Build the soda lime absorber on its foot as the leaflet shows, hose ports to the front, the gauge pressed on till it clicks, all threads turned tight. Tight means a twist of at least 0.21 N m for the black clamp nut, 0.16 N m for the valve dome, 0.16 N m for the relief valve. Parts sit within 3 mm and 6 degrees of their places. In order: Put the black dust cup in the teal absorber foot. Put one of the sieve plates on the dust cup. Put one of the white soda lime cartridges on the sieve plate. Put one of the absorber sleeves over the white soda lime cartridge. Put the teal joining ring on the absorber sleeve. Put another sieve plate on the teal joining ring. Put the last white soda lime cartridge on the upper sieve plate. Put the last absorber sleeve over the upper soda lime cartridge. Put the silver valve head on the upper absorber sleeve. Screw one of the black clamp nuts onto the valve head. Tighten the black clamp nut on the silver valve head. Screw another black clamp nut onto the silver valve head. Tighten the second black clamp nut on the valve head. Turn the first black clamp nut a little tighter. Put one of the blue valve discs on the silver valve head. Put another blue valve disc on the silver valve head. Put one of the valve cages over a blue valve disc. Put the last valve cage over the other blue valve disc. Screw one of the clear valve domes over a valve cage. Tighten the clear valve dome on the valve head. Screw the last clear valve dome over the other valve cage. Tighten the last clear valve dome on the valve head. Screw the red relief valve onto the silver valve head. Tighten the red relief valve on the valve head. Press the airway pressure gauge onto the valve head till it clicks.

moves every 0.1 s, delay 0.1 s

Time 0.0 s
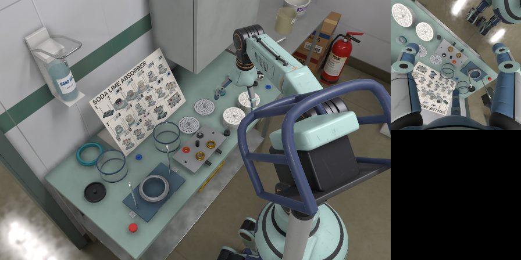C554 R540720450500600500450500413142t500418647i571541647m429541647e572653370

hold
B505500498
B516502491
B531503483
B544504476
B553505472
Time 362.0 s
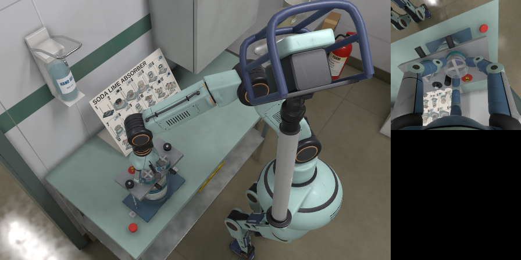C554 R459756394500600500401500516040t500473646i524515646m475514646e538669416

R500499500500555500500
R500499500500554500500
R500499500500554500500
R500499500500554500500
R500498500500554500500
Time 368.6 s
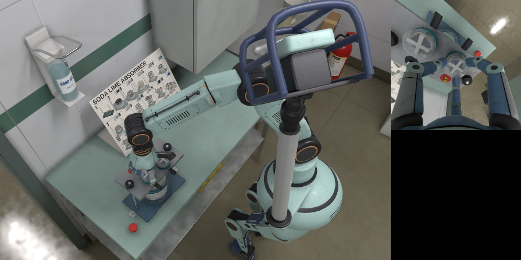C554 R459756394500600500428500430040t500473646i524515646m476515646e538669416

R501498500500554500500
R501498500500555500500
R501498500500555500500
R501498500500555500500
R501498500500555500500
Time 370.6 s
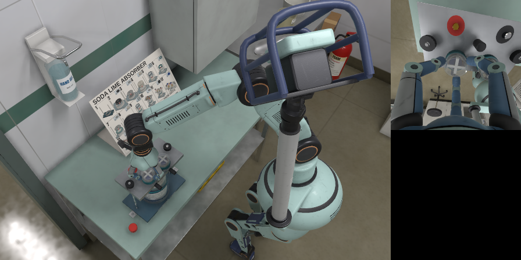C554 R459756394500600500586500552048t500468647i528516647m474517646e538669416

R500501500500450500500i503502500m496502500
R500501500500445500500t500499500m498500500
R500500500500446500500
R500500500500446500500
R500500500500446500500
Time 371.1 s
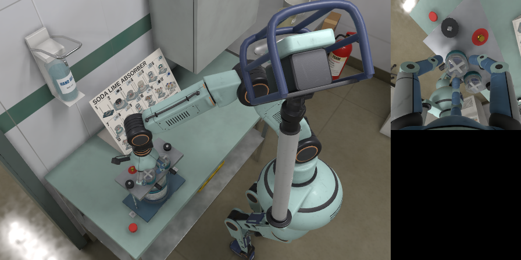C554 R459756394500600500509500600058t500463647i532519647m469518646e538669416

R500500501499446500500
R500500501499445500500
R500500500500446500500
R500500500500445500500
R500500500500446500500
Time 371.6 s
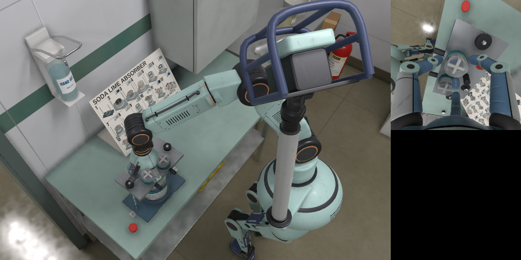C554 R459756394500600500419500559057t500463647i532519647m468518646e538669416

R500500500500445500500
R500500500500446500500
R500501500500446500500
R500500500500445500500
R500500500500445500500
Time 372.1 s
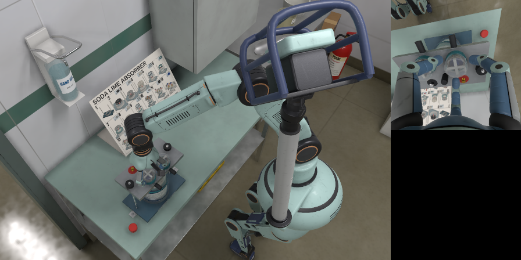C554 R459756394500600500408500460057t500463647i532519647m468518646e538669416

R500500500500446500500
R500500500500446500500
R500500500500445500500
R500500500500446500500
R500500500500446500500
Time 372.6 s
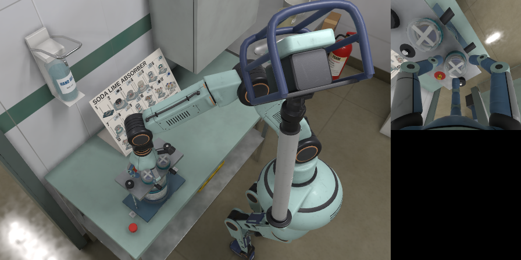C554 R459756394500600500488500401057t500463647i532519647m468518646e538669416

R500500500500446500500
R500501500500446500500
R500501500500446500500
R500500500500445500500
R500499500500446500500t500505500i495497500m504498500
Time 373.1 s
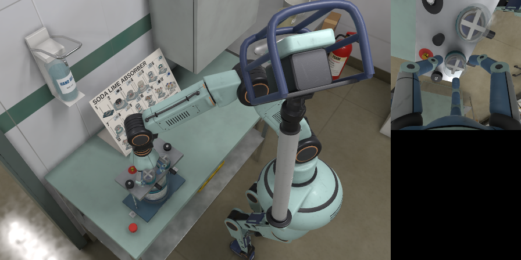C554 R459756394500600500579500439057t500463647i532519647m468518646e538669416

R500500500500445500500
R500500500500459500500t500505500
R500500500499480500500t500505500i495497500m504498500
Rt500505500m503498500
Rt500500499i498499500m503498501
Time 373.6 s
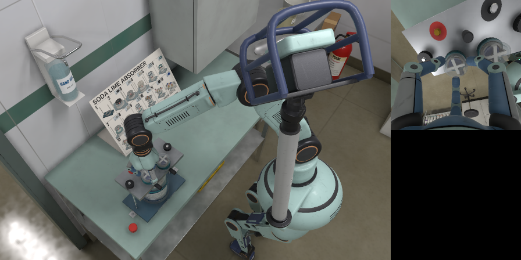C554 R459756394501600500600499503046t500469647i526515647m473516646e538669416

R501500500500500500500t500507498i492495497m507496498
Rt500521492i476486488m523487489
Rt500533484i463479475m536480476
Rt500536480i460477470m539478471
hold
R501499500500512500500t500534481
R501499500500534500500m537477472
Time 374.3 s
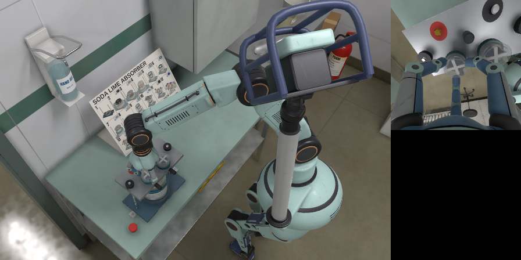C554 R458756394500600500600500497040t500472646i524514646m476515646e538669416

R501499500500550500500
R501499500500554500500
R501499499500555500500
R500499499500555500500
R500499500500555499500
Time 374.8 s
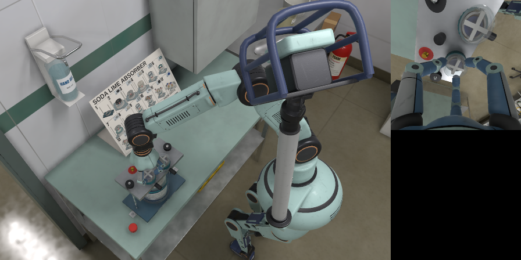C554 R459756394500600500551500414040t500472646i524515646m476515646e538669416

R500499500500554499500
R500499499500555500500
R500499499500554500500
R500499500500555500500
R500499500500555500500
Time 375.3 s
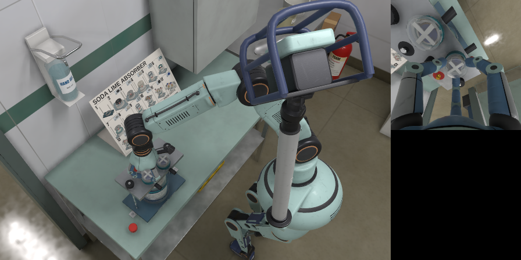C554 R458756394500600500453500412040t500472646i524515646m476515646e538669416

R500499500500554500500
R500499500500554499500t500533482i462476471
R500499500500555499500
R500499500500554500500
R500499500500555500500
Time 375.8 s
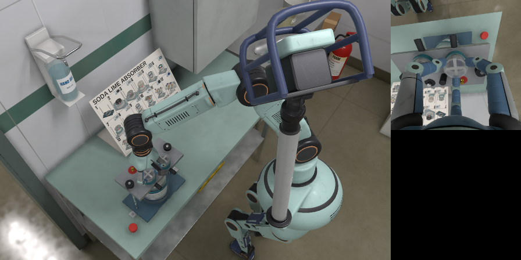C554 R458757394500600500400500496040t500472646i524514646m476515646e538669416

R500499500500555500500
R500499501500555500500
R500499501500554500500
R500499500500555499500
R500499500500554499500
